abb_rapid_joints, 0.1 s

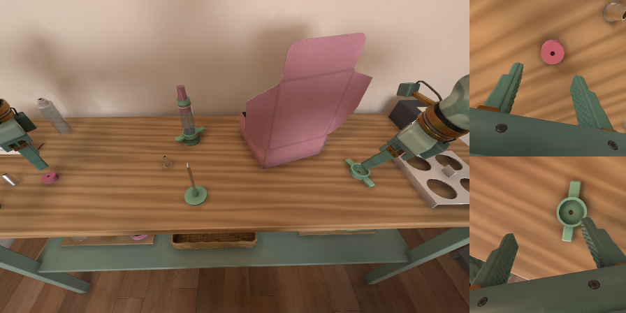R joints 107 77 -92 113 -113 85 -23, 508 -351 109, 28 20 -94, 57 -82 0, 74. L joints 103 64 -91 73 125 -110 4, 550 497 80, -1 1 -100, 65 76 0, 56. Torso joints 232. Base. Head -2 46. Camera 194 -2 446, 69 -2 -72, -3 -100 0
T_ROB_R: MoveAbsJ [106.5,76.8,-91.5,113.0,-113.4,84.8,-22.9], vmax, fine, tool0;
T_ROB_R: g_MoveTo 74.0;
T_ROB_L: MoveAbsJ [103.5,63.9,-91.3,72.6,125.4,-109.8,3.5], vmax, fine, tool0;
T_ROB_L: g_MoveTo 55.9;
Set_torso [232.2];
Set_base [0.0,0.0,0.0];
Set_head [-1.5,46.2];

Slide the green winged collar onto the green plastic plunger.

T_ROB_R: MoveAbsJ [103.1,76.6,-92.6,109.5,-117.5,75.9,-8.7], vmax, fine, tool0;
T_ROB_L: MoveAbsJ [103.3,63.8,-91.3,72.7,124.8,-109.3,3.4], vmax, fine, tool0;
Set_torso [233.3];
Set_base [0.1,0.0,0.0];
